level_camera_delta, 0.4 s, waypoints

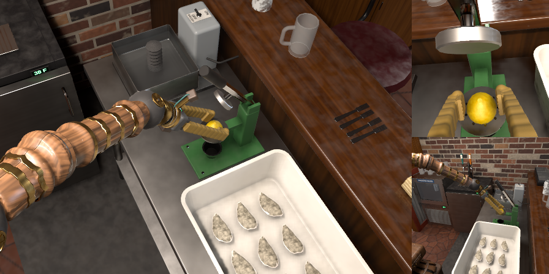R 83 1143 781, 58 72 37, 54 0 -84, 55. Camera 1321, 4 84 54, 100 -5 0

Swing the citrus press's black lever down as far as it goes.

R492490495500500500508
